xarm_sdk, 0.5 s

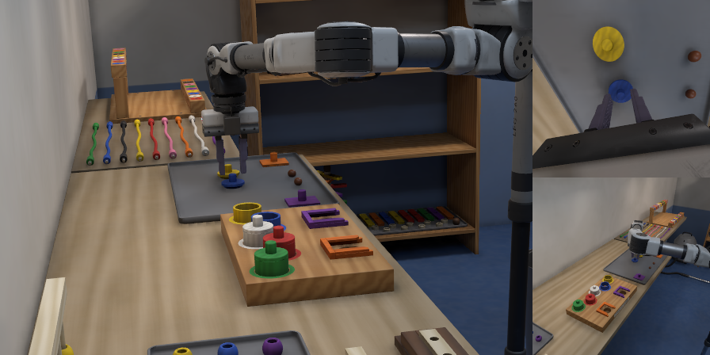R 735 -186 44, 1 1 -100, -100 0 -1, 33. Base. Camera 920 1574 481, -14 -96 -25, -99 15 -5
arm.set_servo_cartesian([734.8, -186.3, 43.6, -179.7, 0.4, -90.1])
arm.set_gripper_position(251)
base.move(0.0, 0.0, 0.0)

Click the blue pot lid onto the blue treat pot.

arm.set_servo_cartesian([735.3, -185.9, 28.8, -179.6, 0.4, -90.1])
arm.set_gripper_position(58)
base.move(0.0, 0.1, 0.0)
